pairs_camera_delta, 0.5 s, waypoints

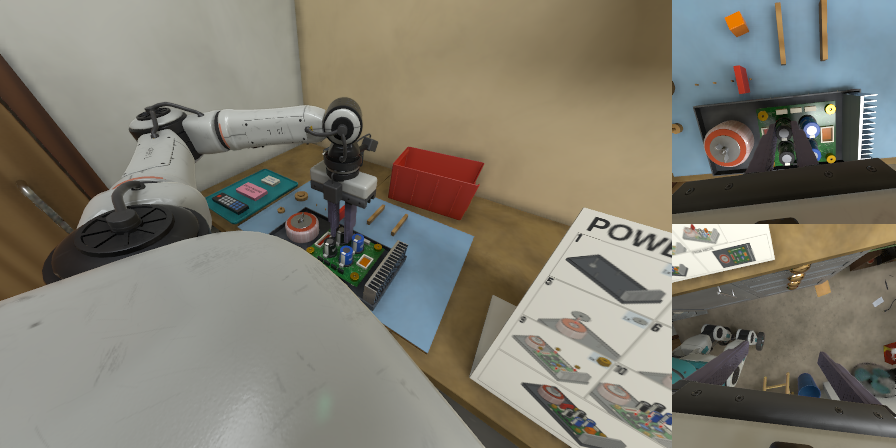R 396 381 -93, 0 74 67, 54 56 -63, 128. L 14 23 542, 1 74 67, 83 37 -42, 27. Base. Head 58 42. Camera 438, 0 -74 -67

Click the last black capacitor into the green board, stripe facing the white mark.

R: position x=+0 y=+0 z=+0 | L: position x=+0 y=-1 z=-1 rotation rx=-0.4 ry=-0.7 rz=+0.1 grip=+15 | base forward=+0 left=+0 turn_left=+0.0 | head pan=-0.1 tilt=+0.0
